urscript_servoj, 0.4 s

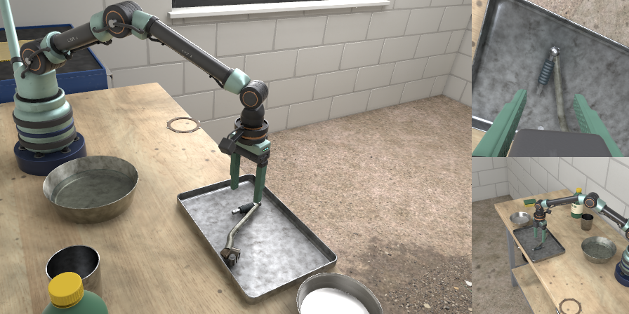R joints 51 58 56 66 -69, 353 -436 79, 1 -1 -100, 32 -95 1, 57. Camera -48 -1026 619, 45 72 -54, 87 -49 7
servoj([0.8901, 1.0146, 0.9693, 1.1459, -1.2112])
rq_move(72)

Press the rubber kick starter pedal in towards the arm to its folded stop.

servoj([0.8903, 0.9556, 0.9378, 1.2390, -1.2114])
